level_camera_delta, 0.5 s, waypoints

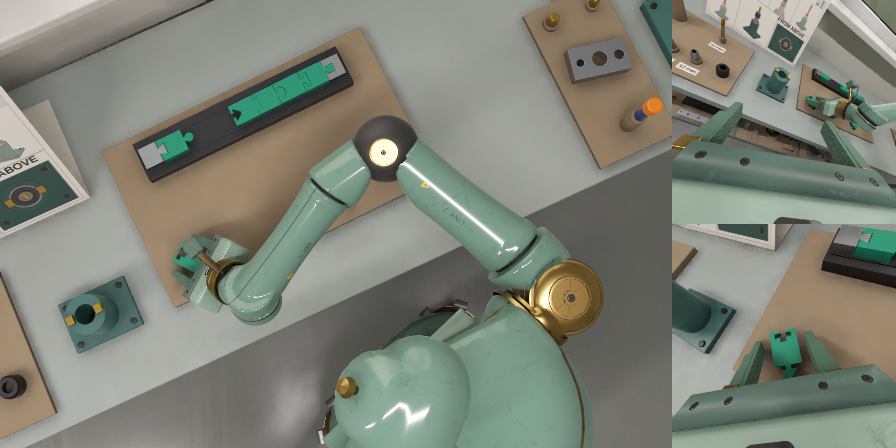R -261 1328 101, -60 73 32, 46 0 89, 56. L -319 1131 -217, -27 55 79, 83 -27 48, 110. Base. Camera 1363, -1 99 12, 100 1 0

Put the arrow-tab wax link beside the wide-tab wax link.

R500504500499500499460 L500500500500500500500 B500500501
